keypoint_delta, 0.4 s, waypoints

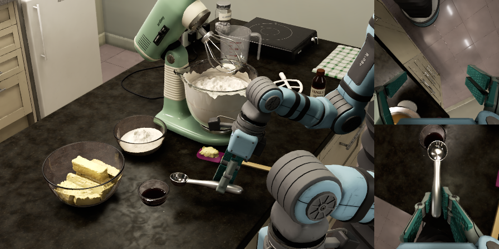R 84 743 939, -33 94 -6, 18 13 97, 23. L 123 579 432, 0 100 0, 37 0 -93, 120. Camera 809, 0 53 85, 100 0 0

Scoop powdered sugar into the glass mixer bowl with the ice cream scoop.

R485496512473489517474489468 L500500500
